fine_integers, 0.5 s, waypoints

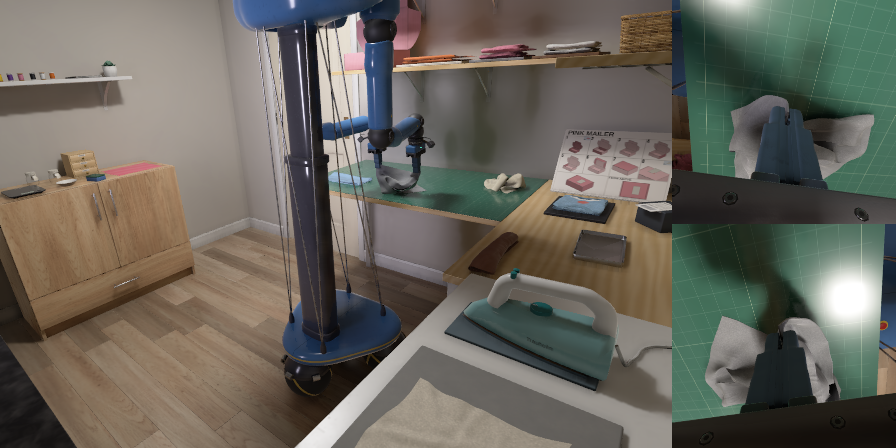R 413 -183 930, 9 0 -100, -100 0 -9, 2. L 413 33 930, 9 0 -100, 100 -1 9, 2. Base. Camera -1202 -1094 1380, 70 62 -36, 65 -76 -6
41344,-18266,92989,-21748,21775,-1010,202,41302,3268,92955,21792,21680,980,214,0,0,0

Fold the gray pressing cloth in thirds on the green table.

43236,-17393,100763,-20834,20863,-2742,505,43302,4651,100767,20875,20789,2643,459,9,16,4
